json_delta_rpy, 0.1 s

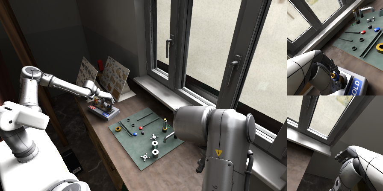R 455 -481 1224, 0 1 -100, 88 -48 0, 104, tips 9 -10 133, 25 112 135, 7 113 135, -11 113 131. L 603 405 865, 0 0 -100, -89 45 0, 17, tips 16 -32 134, 26 -66 136, 6 -65 135, -11 -45 64. Base. Camera 101 -566 1690, 55 61 -57, 71 -70 -5

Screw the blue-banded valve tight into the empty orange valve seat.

{"left": {"rotation": {"roll": 0.2, "pitch": 0.0, "yaw": -5.6}, "grip": 0.02, "ring": {"ring_x": 0.0, "ring_y": -0.8, "ring_z": -1.9}}}
